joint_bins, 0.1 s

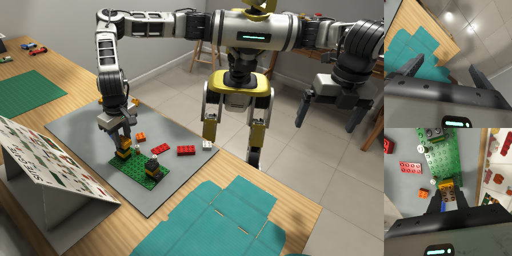R joints 106 65 -117 91 -83 78 -39, 455 -391 105, 0 0 -100, 89 -46 0, 30. L joints 114 30 -99 78 -70 98 -132, 499 157 286, 0 0 -100, 0 100 0, 110. Torso joints 387. Base. Camera 991 -116 661, -75 -7 -66, -13 99 3

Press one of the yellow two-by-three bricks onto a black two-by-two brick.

127 128 128 128 128 126 128 47 128 128 128 128 128 128 128 255 128 128 128 128
